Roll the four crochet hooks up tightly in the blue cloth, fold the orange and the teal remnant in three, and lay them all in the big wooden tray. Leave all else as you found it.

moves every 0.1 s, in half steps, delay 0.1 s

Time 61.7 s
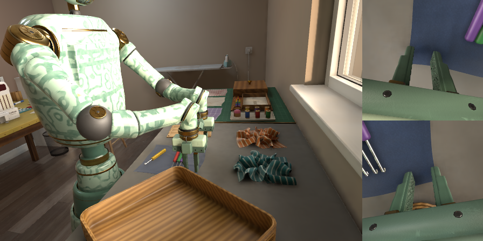C519 R495608432500600500596500470026e434544393 L509608477500600501404500529026e472553539

L476460503497504499500
L463466502500506500500e491508513
L447478495501508502500
L432488486501510502500
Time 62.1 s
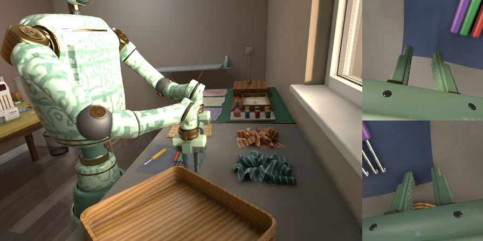C519 R495608432500600500596500470026e434544393 L505601478501600500405501532029e471553542

L424494481500512500500
L421496479500514500500
L419498480501514502503
L420500482501512502500
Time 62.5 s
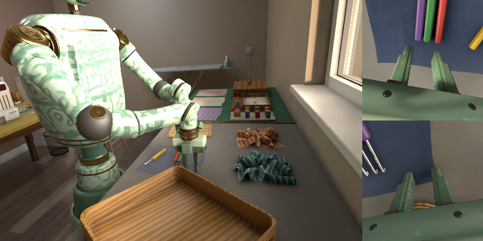C519 R495608432500600500596500470026e434544393 L489599474501600500408501540029e468556543

L420504482500512500500
L420508482498514501500e470520490
L430512487498514501500e470520490
L444516493501512502500e475516494
